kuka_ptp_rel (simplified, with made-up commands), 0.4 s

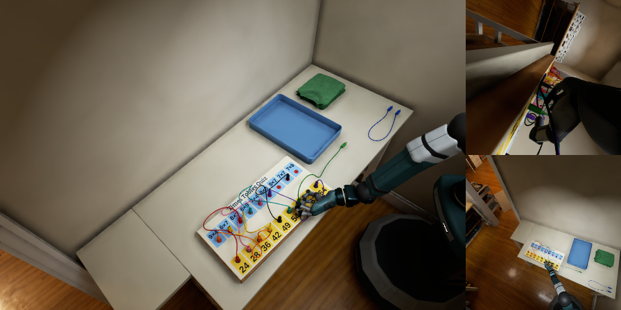R joints -8 30 124 -50 -76, 668 58 78, 81 -47 -34, 52 86 4, 20, tips 17 23 107, 17 71 108, 6 44 72. Torso joints 486. Base. Camera 761 633 1098, 14 -59 -79, -99 -13 -8

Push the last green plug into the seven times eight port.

PTP_REL {A1 -1.46, A2 -13.97, A3 6.10, A4 9.89, A5 2.99}
GRIP(19.9)
SET_thumb({thumb_x -0.5, thumb_y 1.3, thumb_z -1.1})
SET_middle({middle_x 0.0, middle_y -0.1, middle_z 1.8})
